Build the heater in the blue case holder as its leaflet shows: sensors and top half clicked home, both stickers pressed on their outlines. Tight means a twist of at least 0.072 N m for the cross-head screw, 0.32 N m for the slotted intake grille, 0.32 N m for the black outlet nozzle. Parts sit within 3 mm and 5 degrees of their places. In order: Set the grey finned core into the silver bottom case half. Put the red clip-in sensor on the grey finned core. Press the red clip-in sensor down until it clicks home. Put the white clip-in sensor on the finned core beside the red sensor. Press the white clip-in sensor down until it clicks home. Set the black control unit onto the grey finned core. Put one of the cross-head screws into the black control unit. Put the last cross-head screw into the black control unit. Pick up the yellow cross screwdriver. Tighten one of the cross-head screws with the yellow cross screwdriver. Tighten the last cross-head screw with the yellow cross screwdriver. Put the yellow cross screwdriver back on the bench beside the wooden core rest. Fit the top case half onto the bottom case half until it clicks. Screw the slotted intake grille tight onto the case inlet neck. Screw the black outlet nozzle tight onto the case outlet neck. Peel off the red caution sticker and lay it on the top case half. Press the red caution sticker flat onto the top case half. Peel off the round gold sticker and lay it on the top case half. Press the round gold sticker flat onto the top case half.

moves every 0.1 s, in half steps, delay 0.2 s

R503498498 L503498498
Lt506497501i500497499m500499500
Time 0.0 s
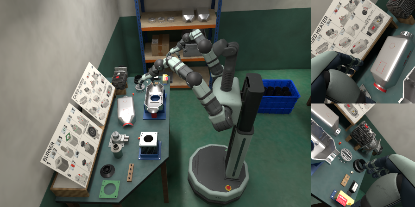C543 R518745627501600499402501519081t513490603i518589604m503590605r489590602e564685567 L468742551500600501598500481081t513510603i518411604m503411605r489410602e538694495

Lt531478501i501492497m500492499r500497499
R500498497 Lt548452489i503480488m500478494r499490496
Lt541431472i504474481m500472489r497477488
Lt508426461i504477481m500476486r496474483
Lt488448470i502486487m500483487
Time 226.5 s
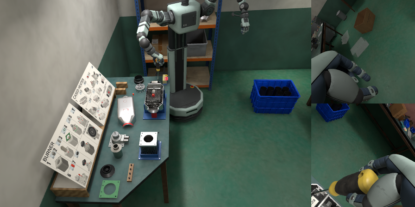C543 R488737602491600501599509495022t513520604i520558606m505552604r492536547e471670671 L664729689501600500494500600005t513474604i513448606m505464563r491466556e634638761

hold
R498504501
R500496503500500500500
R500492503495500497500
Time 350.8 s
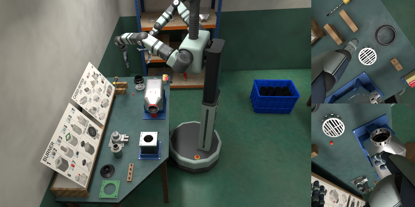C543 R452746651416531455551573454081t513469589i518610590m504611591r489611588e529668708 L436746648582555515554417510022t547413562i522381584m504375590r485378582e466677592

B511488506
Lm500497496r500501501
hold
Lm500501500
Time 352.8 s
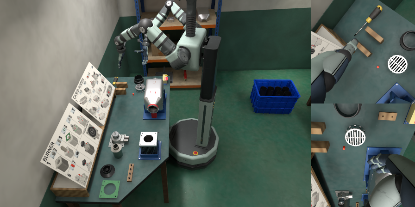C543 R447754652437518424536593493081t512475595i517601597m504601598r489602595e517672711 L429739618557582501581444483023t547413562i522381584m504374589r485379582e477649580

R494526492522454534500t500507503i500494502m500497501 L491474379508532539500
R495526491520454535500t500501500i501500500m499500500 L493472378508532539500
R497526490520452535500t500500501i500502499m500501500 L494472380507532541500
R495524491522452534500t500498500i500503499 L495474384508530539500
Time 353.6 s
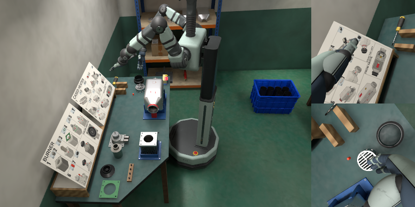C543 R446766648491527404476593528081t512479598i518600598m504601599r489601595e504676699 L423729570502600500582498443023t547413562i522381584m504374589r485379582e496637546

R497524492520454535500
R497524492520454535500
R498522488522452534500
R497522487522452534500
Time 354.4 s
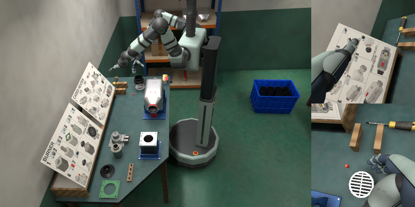C543 R445778643532561427418556512081t512479598i518600598m504601599r489601595e495680684 L423729569500600500581500441023t547413562i522381584m504374589r485379582e497637545

R500522487520452535500 L503498500
R502522486520454535500
R502524486520454535500
R503524488522452534500
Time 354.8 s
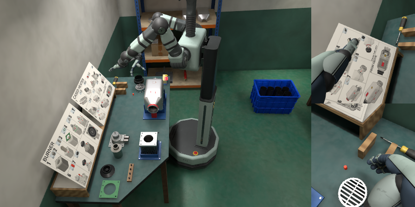C543 R444784641535580451407533487081t512479598i518600598m504601599r489601595e492681675 L423729569500600500581500441023t547413562i522381584m504374589r485379582e497637545

R503524488522452534500e494514489
R503524488519452534500e496516501
R504524489519452534500e495518504
R506526488520454535500e495518504
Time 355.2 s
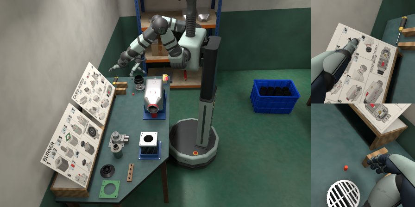C543 R444790639526593475411514457081t512479598i518600598m504601599r489601595e491684671 L423729569500600500581500441023t547413562i522381584m504374589r485379582e497637545

R506528488520454535500e495518494
R504532489519458531500e492528493
R504540492516468523500e493536501
R503540495510480515500e492540503
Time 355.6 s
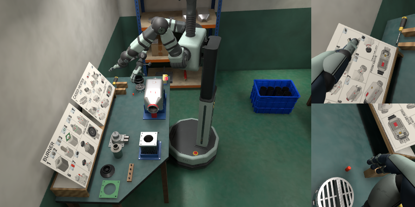C543 R444797637507600496428502430081t512479598i518600598m504601599r489601595e490688671 L423729569500600500581500441023t547413562i522381584m504374589r485379582e497637545

R503524500503490508500e494528499
Re499508498
hold
hold
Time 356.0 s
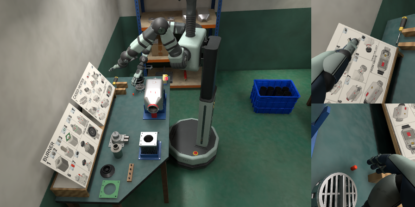C543 R444802637500600500436500424081t512479598i518600598m504601599r489601595e489693671 L423729569500600500581500441023t547413562i522381584m504374589r485379582e497637545

hold
hold
L501498504
R501498504 L502498506
hold
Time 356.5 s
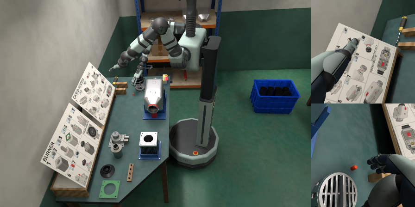C543 R444802637500600500435500424081t512479598i518600598m504601599r489601595e489693671 L423729569500600500581500441023t547413562i522381584m504374589r485379582e497637545

hold
hold
R506514501
R508532501
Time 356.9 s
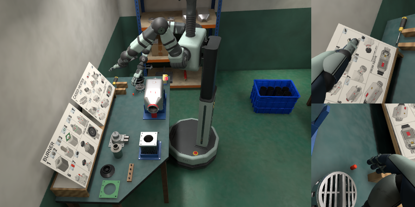C543 R444802637500600500435500424081t512479598i518600598m504601599r489601595e489693671 L423729569500600500581500441023t547413562i522381584m504374589r485379582e497637546

R508542501 L502498503
R507542499501500502500
R507538499
R506530501
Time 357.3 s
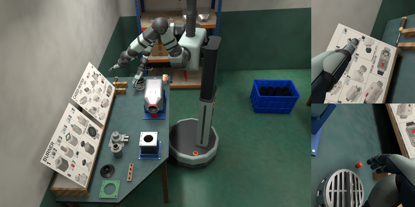C543 R445809637500600500435500424081t512479598i518600598m504601599r489601595e488700671 L423729569500600500581500441023t547413562i522381584m504374589r485379582e497637546

R503522500
R501516502
R503508500
hold
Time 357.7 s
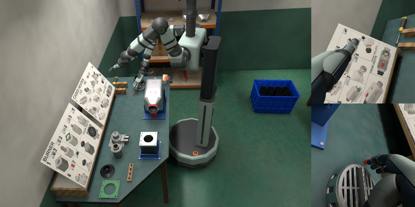C543 R445815637500600500435500424081t512479598i518600598m504601599r489601595e488706671 L423729569500600500581500441023t547413562i522381584m504374589r485379582e497637546

R503498500
hold
Rt500502501i500498501m500498501r500498501
Rt500505503i500494504m500495504r500494503
Rm500495503r500495503
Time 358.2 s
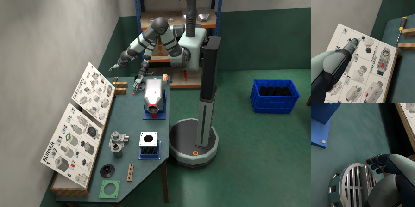C543 R445816637500600501435500424081t512479598i518600598m504600599r489601596e488706671 L423729569500600500581500441023t547413562i522381584m504374589r485379582e497637546

Ri500495503m500494503r500496503
Ri500493504m500494503r500496503
Rt500501500i500494503m500495503r500495503
Rt500503501i500494503m500495502r500494503
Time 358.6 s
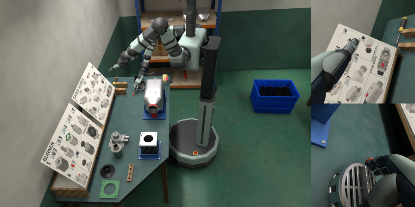C543 R445816637500600501435500424081t512483600i518593602m504593603r489595600e488706671 L423729569500600500581500441023t547413562i522381584m504374589r485379582e497637546

Rt500506503i500499500m500495501r500494501
Rm500495501r500495501
Rt500505502m500495500r500495500
Rt500501500i500502499m500496500r500495500
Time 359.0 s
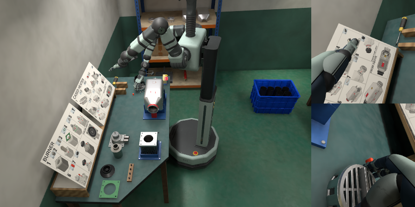C543 R445816637500600500435500424081t512487602i518588605m504587605r489588602e488706671 L423729569500600500581500441023t547413562i522381584m504374589r485379582e497637546

Rm500496500r500495500
Rt500504501i500498501m499500500
Rt500512504i500494502m500498500
Rt501520504i500490502m500496500
Rt501522504i500489502m500494500
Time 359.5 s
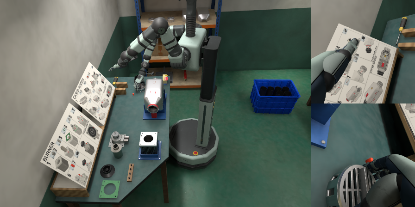C543 R445816637500600500435500424081t512488602i518587605m503584605r490582602e488706671 L423729569500600500581500441023t547413562i522381584m504374589r485379582e497637546

Rt500524504i500489502m500490500r500499500
Ri499488502m500489500r500496500
hold
hold
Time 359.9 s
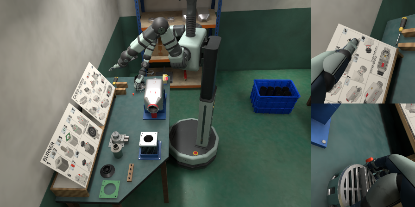C543 R445816637500600501435501424081t513490604i518584606m503584605r489581602e488706671 L423729569500600500581500441023t547413562i522381584m504374589r485379582e496637546

R501470502497500500500
R504440502494502499500
R510422503488508494500
R517418505477514487500
R523426510465520482500
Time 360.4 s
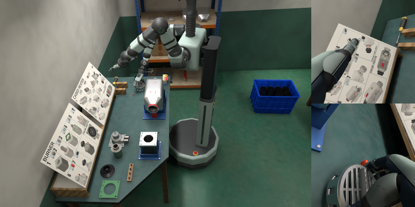C543 R446808637501600498434499425080t513490604i518584606m503584605r489581602e488696672 L422729569500600500581500441023t547413562i522381584m504374589r485379582e497637546

R527436512457524478500
R530440512455526475500t498523504i499490502m501490500r501496501
R530442512453526473500
R531444511453526476500
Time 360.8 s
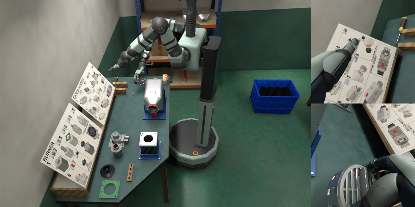C543 R450792638512595471422491438081t513490604i518584606m503583605r489581602e493690687 L423729569500600500581500441023t547413562i522381584m504374589r485379582e497637546

R533446510453526476500r501498500
R540456509455526475500
R546466510455526475500
R553484512455526475500
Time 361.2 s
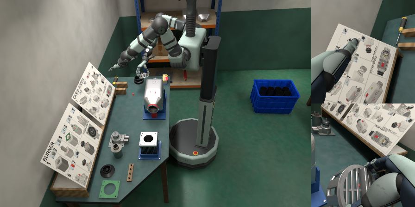C543 R457780639519576438410489458081t512490603i518584606m503584605r489581602e501691702 L423729569500600500581500441023t547413562i522381584m504374589r485379582e497637546

R558500512455526475500
R557518511455526475500
R553534509453528476500
R549548507453528476500
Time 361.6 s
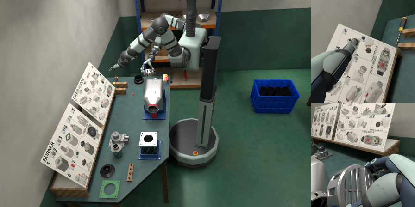C543 R468777640516546413402497480081t511490603i518584606m503584605r489581602e509703714 L423729570500600500581500441023t547413562i522381584m504374589r485379582e497637546

R543556506456526476500
R537554504463522479500
R530544502469518484500
R517524499481510489500t501523504i499490501
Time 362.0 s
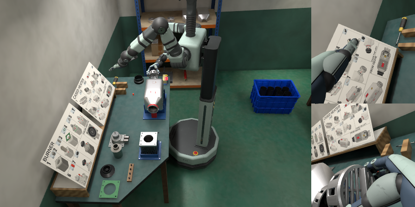C543 R477786641503513401401511499081t511490603i518584606m503584605r489581602e518726718 L423729570500600500581500441023t547413562i522381584m504374589r485379582e497637546

hold
hold
hold
hold
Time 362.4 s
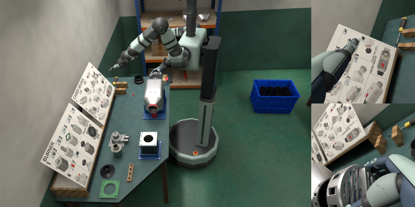C543 R480790642497501400402518503081t513491604i518584605m503584605r489581602e521732717 L423729570500600500581500441023t547413562i522381584m504374589r485379582e496637546

hold
R503500498
hold
R502498499
hold
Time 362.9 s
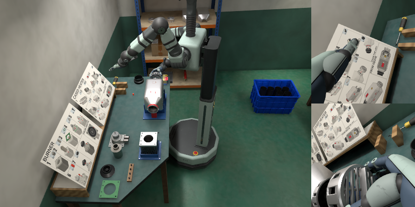C543 R480790641497502400402518503080t513491604i518584605m503584605r489581602e521732717 L423729570500600500581500441023t547413562i522381584m504374589r485379582e496637546

hold
R501498482
R498496466
R499496457501498502500t498522503r500496500
R499496460
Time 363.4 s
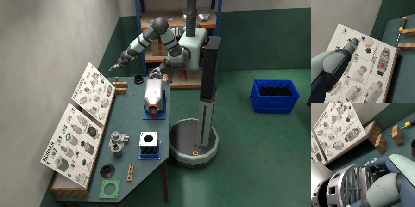C543 R479790639497502400402518503080t513491604i518584605m503584605r489581602e520733715 L423729570500600500581500441023t547413562i522381584m504374589r485379582e496637546

R499496470500498500500
R501496482
hold
R503498498
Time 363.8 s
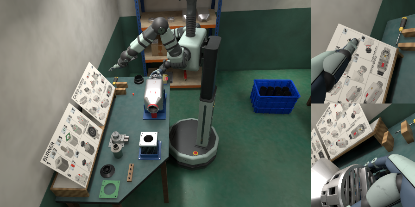C543 R479789631498502400402518502080t512491604i518584605m503584605r489581602e517734713 L423729569500600500581500441023t547413562i522381584m504374589r485379582e496637546

hold
hold
hold
R500500497
R501500494
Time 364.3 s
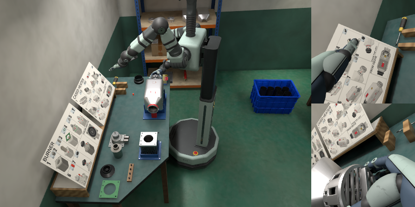C543 R479789631498502400402518502080t512491604i518584605m503584605r489581602e517734713 L423729570500600500581500441023t547413562i522381584m504374589r485379582e496637546

R501500492
R503498490
R503498490
R501498489t500521504m501489501r501496501
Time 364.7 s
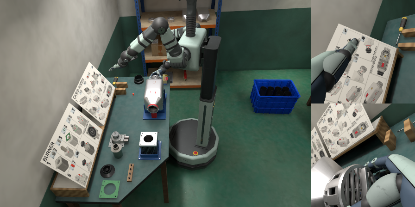C543 R479789629498502400402518502080t512491604i518584605m503584605r489581602e516734712 L423729570500600500581500441023t547413562i522381584m504374589r485379582e496637546

R501498489
R501498489
R503500490
R503500490i498491502m501489500r501497500
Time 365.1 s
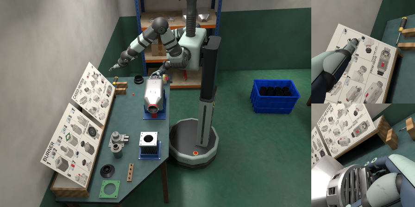C543 R479789627498502400402518502081t512490603i518584605m504584606r489581603e515735711 L423729570500600500581500441023t547413562i522381584m504374589r485379582e496637546

R503498490
R501498489
R503498490
R501498489
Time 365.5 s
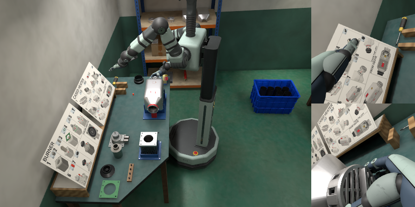C543 R478789625498502400402518502081t512490603i517584605m504584606r489581602e515735710 L423729570500600500581500441023t547413562i522381584m504374589r485379582e496637546

R502498499
hold
hold
hold
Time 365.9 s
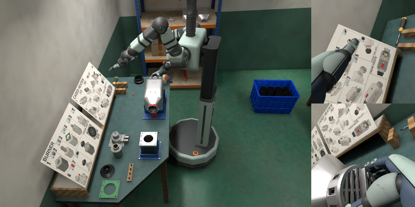C543 R478789625498502400402518502081t512490603i517584605m504584606r489581602e515735710 L423729570500600500581500441023t547413562i522381584m504374589r485379582e496637546

hold
hold
R503498498499500493500
R502500496499500476500
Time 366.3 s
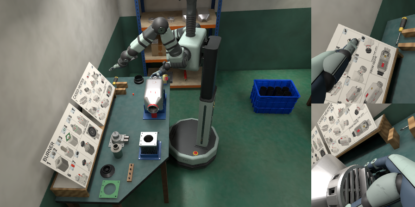C543 R478789625498502400402518502081t512490603i517584605m504584606r489581602e515735710 L423729570500600500581500441023t547413562i522381584m504374589r485379582e496637546

R501500494497500464500
R501500494497500461500
R501500494497500461500
R501500494497498461500
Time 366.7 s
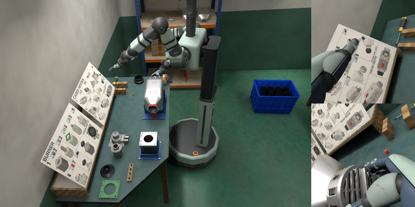C543 R478789625498501400408539502081t511490603i517584605m504584606r489581602e513730711 L423729570500600500581500441023t547413562i522381584m504374589r485379582e496637546

R501500494499498460500
R501500494499500460500
R501500494497500461500
R501500494497500461500t502521504i499492501m500489500
